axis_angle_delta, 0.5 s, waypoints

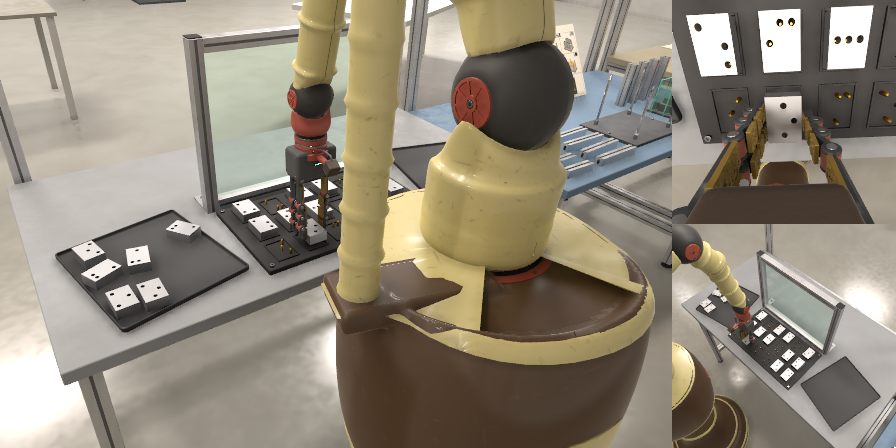R 463 107 57, -1 -1 -100, 27 -96 1, 41. Base. Camera -433 364 648, 80 -28 -54, -31 -95 4

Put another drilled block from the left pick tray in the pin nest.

position: 0.0 0.0 -1.4; rotation: 0.14 -0.99 0.06 0.1; gripper: 3.1
base: 0.0 0.0 0.0
